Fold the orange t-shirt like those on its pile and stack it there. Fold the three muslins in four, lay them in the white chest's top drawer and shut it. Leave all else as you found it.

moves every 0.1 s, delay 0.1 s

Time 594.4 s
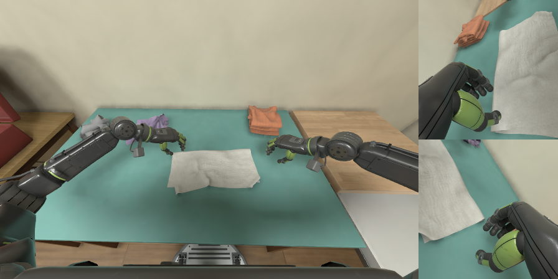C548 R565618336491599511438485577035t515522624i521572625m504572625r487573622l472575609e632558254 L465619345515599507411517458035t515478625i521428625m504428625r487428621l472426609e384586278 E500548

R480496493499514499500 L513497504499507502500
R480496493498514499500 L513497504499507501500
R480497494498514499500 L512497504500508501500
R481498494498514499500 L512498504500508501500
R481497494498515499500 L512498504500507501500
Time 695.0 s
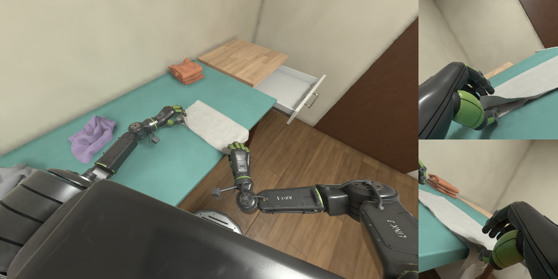C555 R523634330489566574505426567025t515527624i521567625m504567625r487567622l473569609e598593270 L465633380561565545457575449024t515473624i521434625m504433625r487433621l472431609e403612277 E520555

Lt500492498i500505499m500503500l501507500
Lt500500499i500499500m499500500r501500500l501500500
Li500498500m500499500r500496500l500495500
hold
Lt500502501
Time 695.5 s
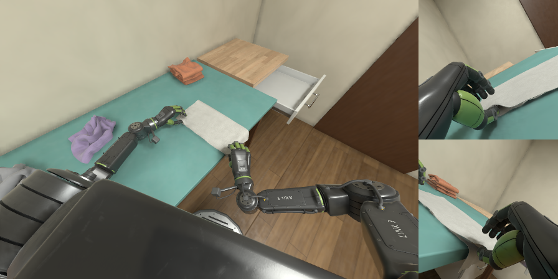C555 R523634330489566574505426567025t515527624i521567625m504567625r487567622l473569609e598593270 L465633380561565545457575449023t515472624i521434625m504434625r488434621l472432609e403612277 E520555

hold
R500499498 L500499498
R498500496 L498498496
R497500493 L496498494
R496499490e497502501 L494497492
R495499489e496502502 L494497491
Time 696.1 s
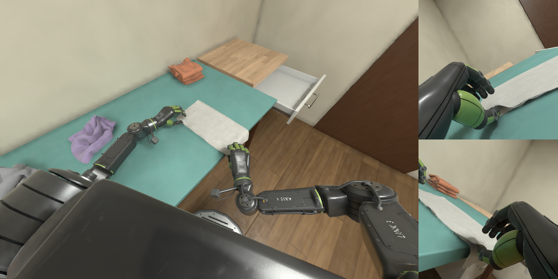C555 R522634328489566574505426567025t515527624i521567625m504567625r487567622l473569609e598594270 L464633379561565545457575449024t515473625i521434625m504433625r487433622l472431609e402612276 E520555

R496499489 L494497491
R496499489 L493497491
R497499489 L493496490
R496498488 L494495491
R497498488 L494496491
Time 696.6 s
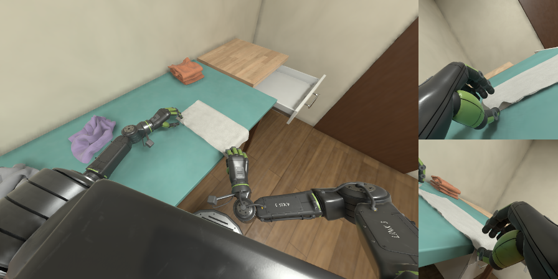C555 R520634323489566574505426567025t515527624i521567625m504567625r487567622l473569609e596596269 L460632375561565545457575449024t515473625i521434625m504433625r487433622l472431609e399611271 E520555

R497498489 L494496492500501500500
R498498491 L496497493
R499498494e498500502 L498497496
L500498498
hold
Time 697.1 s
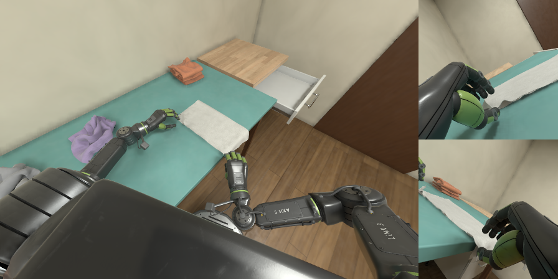C555 R518633318489566574505426567025t515527624i521567625m504567625r487567622l473569609e595598269 L457630371561565544457575450024t515473625i521434625m504433625r487433622l472431609e397609268 E520555

hold
hold
hold
R503494497t500489500i500511500m500511500r500510500l500512500 L500489496t500511500i500489500m500490500r500489500l501490500
R506489494t500483500i500517500m500515500r500514500l500515500 L500478493t500518500i500483500m500485500r501488500l500483500
R509485492m500515500 L503470490t500516500m500485500r500488500e480480496
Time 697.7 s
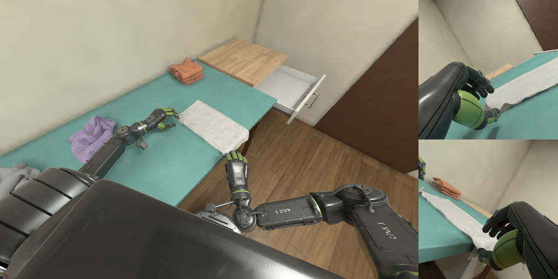C555 R519632317489566574505426567034t515523624i521572625m504572625r487572622l473575610e596597269 L457627370561565544457575450034t515477625i521428625m504429625r487428622l472426610e396608267 E520555

R511483491m500509500r500509499l500506500 L507468488m500491500r500490500l500492499e479477497
R512483492l500504500 L513472486501500500500m500496500
R513484494501499499500r500503500 L519478485r500496500
R515485497502499499500 L525482483502500499500
R516486500503499499500e515484497 L529485481503500499500
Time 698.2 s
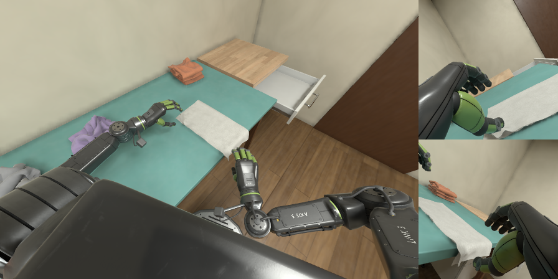C555 R525623314489565575504425566059t515510624i521583625m504584625r487584621l473586610e603593266 L464613363561565545457575450059t515490625i521417625m504416625r487416622l472414609e387598266 E520555

R517486502504498499500e516482496 L533486479504500499500
R518486503504498498500e518482493 L536488477504500499500
R520487503504498498500 L537489476504500499500
R520486504505498498500e519486484 L537489477505499498500
R521485504505499499500e519489479 L537490477505499498500e503499518
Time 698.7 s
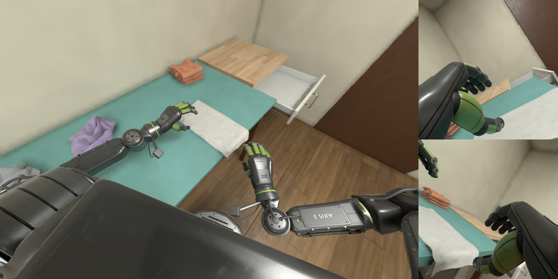C555 R534616315488560579499420561059t515510624i521583625m504584625r487584622l473587610e612583263 L482607352562560550459579455059t515490625i521417625m504416625r488416622l472414609e384593269 E520555

R521484502504500499500e518487480 L535491478505499499500e507503519
R521483502504500498500 L533491478504498499500e511509516
R521482502505500498500 L532492478504498499500
R523482502504501498500 L533493478505498499500
R523482501504501498500 L532494479505498499500
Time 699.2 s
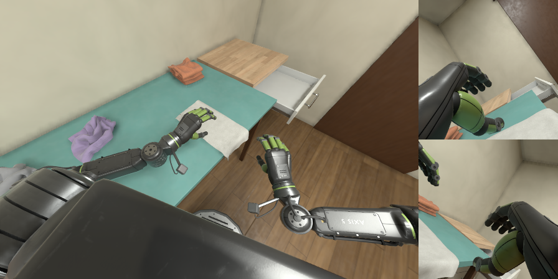C555 R546607317490554584496416554059t515510624i521583625m504584625r487584622l473587610e621575252 L501603340561554557462584461059t515490625i521417625m504416625r488416622l472414609e388597278 E520555

R519485501504501499500 L526495483504498499500
R513489501503501499500 L517497488502499499500
L508498494501500499500
R501498500
L499500500500500500500
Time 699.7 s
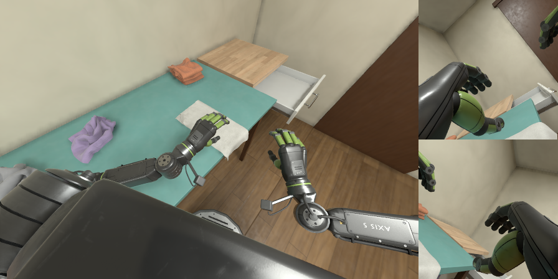C555 R553601318492550586495413550059t515510624i521584625m504584625r487584622l473587610e626569245 L511601334561550562464586465059t515490625i521417625m504416625r488416622l472414609e398608279 E520555

hold
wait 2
R499499500
L499500500
R499500500
hold
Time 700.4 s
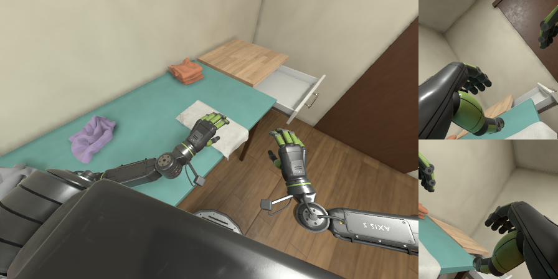C555 R553601318492550586495413550059t515510624i521584625m504584625r487584622l473587610e626569245 L511601334561550562464586464059t515490625i521417625m504416625r488416622l472414609e398608279 E520555

L500499500
hold
B500498502
B500494507
B501487515
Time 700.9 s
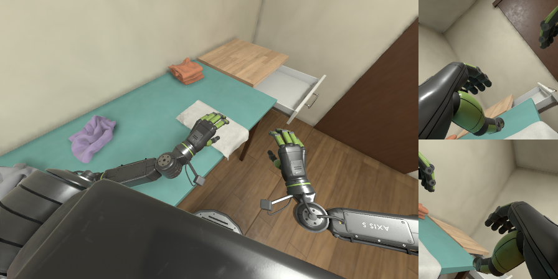C555 R553601318492550586495413550059t515510624i521584625m504584625r487584622l473587610e626569245 L511601334561550561464586464059t515490625i521417625m504416625r488416622l472414609e398608279 E520555

B501480524
B502473532
B503467539
B503461546
B504456552
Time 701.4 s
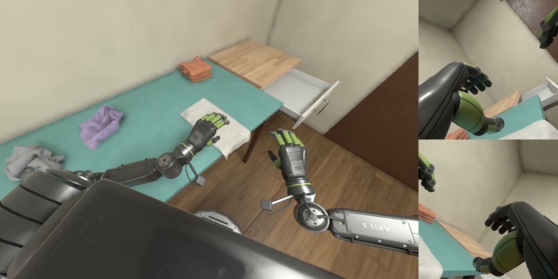C555 R553601318492550586495413550059t515510624i521584625m504584625r487584622l473587610e625569243 L511601334561550561464586464059t515490625i521417625m504416625r488416622l472414609e398608282 E520555

B505451558
B505447563
B506443567
B507439572
B507437575
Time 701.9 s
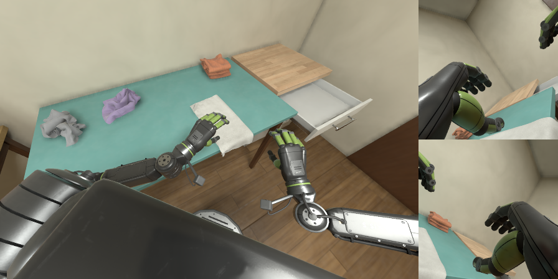C555 R553601319492550586495413550059t515510624i521584625m504584625r487584622l473587610e624570243 L511601334561550562465586464059t515490625i521417625m504416625r488416622l472414609e397608283 E520555

B507435578
B508434578
B508433579
B508434579
B508435578
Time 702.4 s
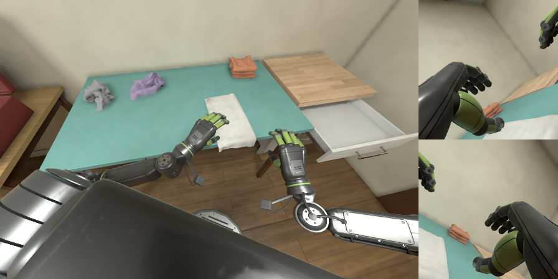C555 R553601319492550586495413550059t515510624i521584625m504584625r487584622l473587610e626570246 L511601334561550562464586465059t515490625i521417625m504416625r488416622l472414609e398608279 E520555

B507436576
B507439573
B506442569
B506445565
B505449560
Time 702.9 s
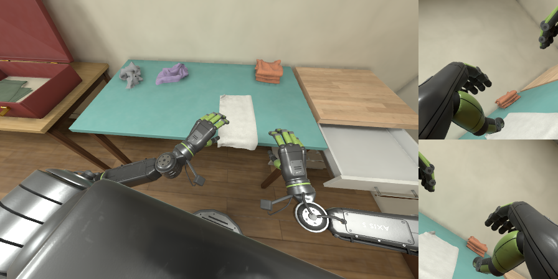C555 R553601319492550586495413550059t515510624i521584625m504584625r487584622l473587610e623569243 L510601334561550562464586464059t515490625i521417625m504416625r488416622l472414609e396608283 E520555

B504455554
B503460548
B503465541
B503471534
B502478526
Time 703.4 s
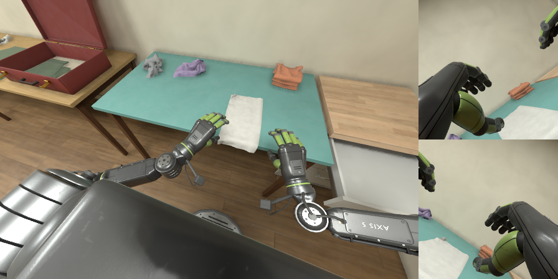C555 R553601319492550586495413550059t515510624i521584625m504584625r487584622l473587610e624570244 L510601334561550562464586464059t515490625i521417625m504416625r488416622l472414609e397608281 E520555

B501485518
B500491510
hold
hold
hold
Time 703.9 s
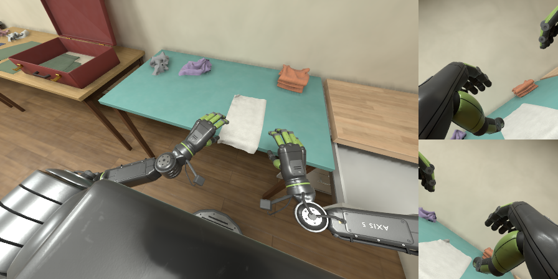C555 R553601319492550586495413550059t515510624i521584625m504584625r487584622l473587610e625570246 L510601334561550562464586464059t515490625i521417625m504416625r488416622l472414609e398608279 E520555

hold
hold
hold
E486495
E460486
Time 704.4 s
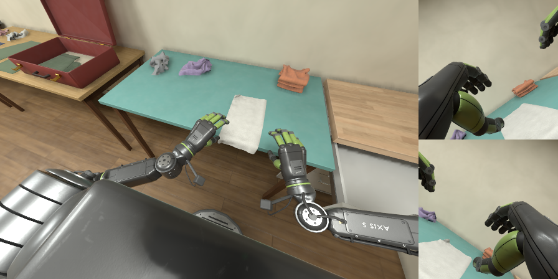C555 R553601319492550586495413550059t515510624i521584625m504584625r487584622l473587610e626569245 L510601334560550562464586464059t515490625i521417625m504416625r488416622l472414609e398608279 E520555

E435477
E425474
E439478
hold
hold
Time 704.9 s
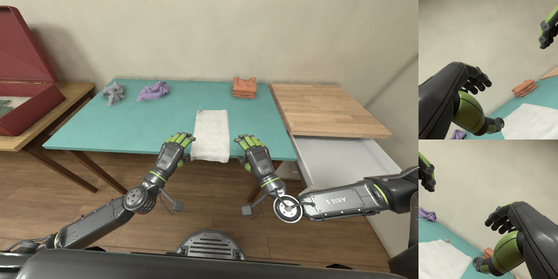C549 R524603330466550580480413546059t515510624i521584625m504584625r487584622l473587610e616571282 L479603331539550577477586455059t515490625i521417625m504416625r488416622l472414609e389610244 E502549

hold
hold
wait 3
R500501499 L500501499
R500506499e500507500 L500506499e500507500
R500513500e500515500 L500513500e500515501
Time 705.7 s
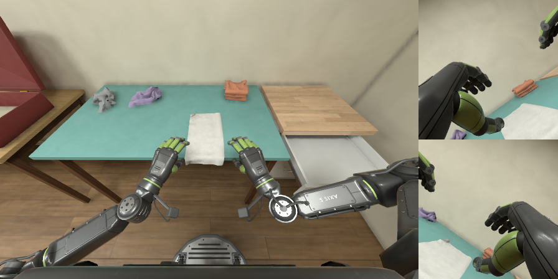C548 R521603330463550579479413545059t515510624i521584625m504584625r487584622l473587610e615572286 L476603330536550578479586454059t515490625i521417625m504416625r488416622l472414609e389610240 E500548

R500520500e500521500 L500520500e500520500
R500524499e499523500 L500524499e501522497
R500524499e499523500 L500524499e501522497
R500520500e500521500 L499521500e500521499
R500519500e500520500 L500520500e500521500
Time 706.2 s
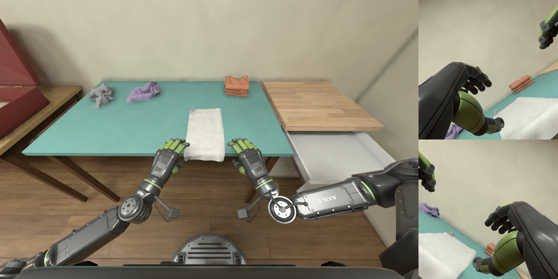C548 R521605330463550578479413545059t515510624i521584625m504584625r487584622l473587610e615573286 L476605330536550578479586454059t515490625i521417625m504416625r488416622l472414609e390610239 E500548

R500519500e500520500 L500520500e500520501
R500520500e500521500 L500520500e500520500
R500520500e500520500 L500519500e500520500
R500519499e500520500 L500518499e500519500
R500517499e500519500 L500517499e499519501
